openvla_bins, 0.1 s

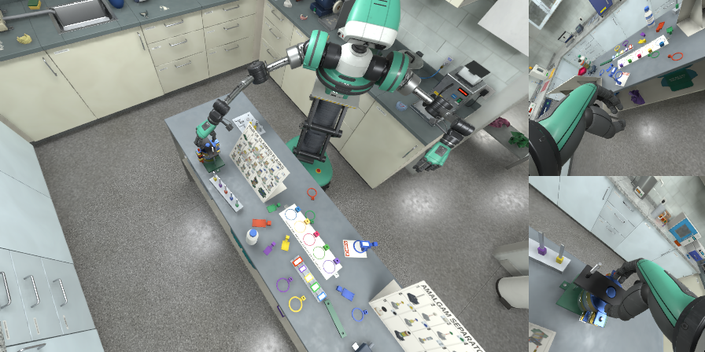R -295 -170 1252, -11 45 89, -81 47 -34, 54, tips 15 12 124, 24 81 125, 6 81 125, -10 40 65, -21 39 59. L 709 -49 1116, -10 45 88, 62 -67 41, 18, tips 15 -31 124, 23 -64 125, 6 -63 125, -10 -40 66, -22 -39 59. Base. Camera 1214, 10 -45 -88

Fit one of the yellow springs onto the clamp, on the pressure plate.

134 118 128 130 118 109 94 128 132 128 128 124 128 128 124 128 128 128 128 128 128 128 128 128 128 128 128 128 48 128 128 128 128 128 128 128 128 128 128 128 128 128 128 128 128 128 128
